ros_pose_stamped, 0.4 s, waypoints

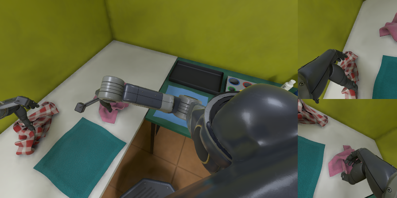R 491 -90 904, 0 -1 -100, 100 3 0, 32, tips 15 23 124, 21 70 125, 4 70 125, -13 71 122, -28 73 109. L 599 180 932, 0 0 -100, -97 25 0, 95, tips 15 8 124, 21 -102 126, 4 -101 126, -13 -102 121, -27 -98 106. Base. Head -35 52. Camera 96 -43 1412, 50 -35 -79, -57 -82 0
right_pose: {position: {x: 0.4906, y: -0.0899, z: 0.9037}, orientation: {x: 0.695, y: 0.719, z: -0.004, w: 0.001}}
right_gripper: {position: 0.0319}
right_thumb: {thumb_x: 0.0151, thumb_y: 0.0232, thumb_z: 0.1240}
right_index: {index_x: 0.0212, index_y: 0.0698, index_z: 0.1251}
right_middle: {middle_x: 0.0043, middle_y: 0.0703, middle_z: 0.1251}
right_ring: {ring_x: -0.0129, ring_y: 0.0712, ring_z: 0.1218}
right_little: {little_x: -0.0279, little_y: 0.0731, little_z: 0.1091}
left_pose: {position: {x: 0.5994, y: 0.1804, z: 0.9318}, orientation: {x: -0.611, y: 0.792, z: 0.000, w: 0.000}}
left_gripper: {position: 0.0945}
left_thumb: {thumb_x: 0.0149, thumb_y: 0.0081, thumb_z: 0.1242}
left_index: {index_x: 0.0213, index_y: -0.1015, index_z: 0.1256}
left_middle: {middle_x: 0.0037, middle_y: -0.1012, middle_z: 0.1258}
left_ring: {ring_x: -0.0127, ring_y: -0.1024, ring_z: 0.1214}
left_little: {little_x: -0.0272, little_y: -0.0977, little_z: 0.1057}
base: {forward: 0.0000, left: 0.0000, turn_left: 0.000}
head: {pan: -0.612, tilt: 0.908}

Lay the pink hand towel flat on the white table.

right_pose: {position: {x: 0.4826, y: -0.0414, z: 0.9039}, orientation: {x: 0.675, y: 0.738, z: -0.003, w: 0.001}}
right_gripper: {position: 0.0322}
right_thumb: {thumb_x: 0.0152, thumb_y: 0.0228, thumb_z: 0.1241}
right_index: {index_x: 0.0212, index_y: 0.0700, index_z: 0.1252}
right_middle: {middle_x: 0.0043, middle_y: 0.0700, middle_z: 0.1245}
right_little: {little_x: -0.0278, little_y: 0.0729, little_z: 0.1091}
left_pose: {position: {x: 0.5987, y: 0.1803, z: 0.9323}, orientation: {x: -0.611, y: 0.792, z: 0.000, w: 0.001}}
left_gripper: {position: 0.0952}
left_thumb: {thumb_x: 0.0150, thumb_y: 0.0081, thumb_z: 0.1242}
left_index: {index_x: 0.0212, index_y: -0.1018, index_z: 0.1259}
left_middle: {middle_x: 0.0038, middle_y: -0.1010, middle_z: 0.1258}
left_ring: {ring_x: -0.0126, ring_y: -0.1028, ring_z: 0.1220}
left_little: {little_x: -0.0277, little_y: -0.1006, little_z: 0.1040}
base: {forward: 0.0096, left: -0.0233, turn_left: -0.049}
head: {pan: -0.610, tilt: 0.909}
